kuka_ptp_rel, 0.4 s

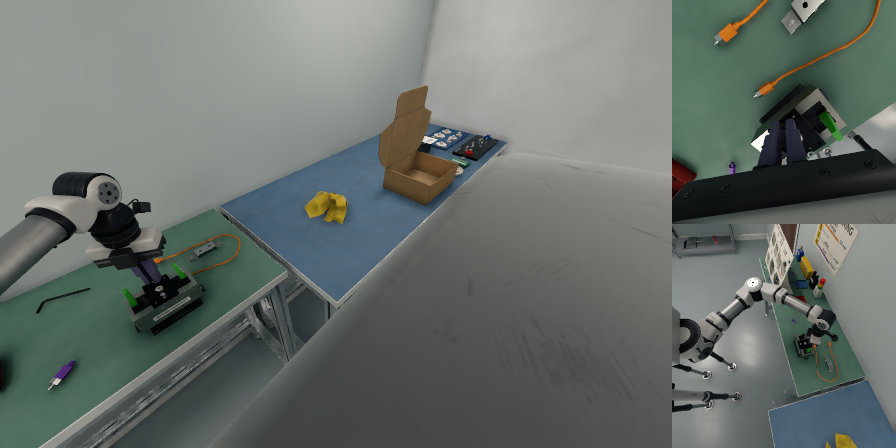R joints -40 97 83 93 83 96 -23, 774 -69 89, 0 0 -100, -53 -85 0, 8. Torso joints 587. Base. Camera 226 -65 539, 50 -59 -64, -76 -65 0

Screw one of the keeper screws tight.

PTP_REL {A1 0.36, A2 -1.11, A3 -0.97, A4 -0.35, A5 0.98, A6 1.33, A7 45.56}
GRIP(0.1)
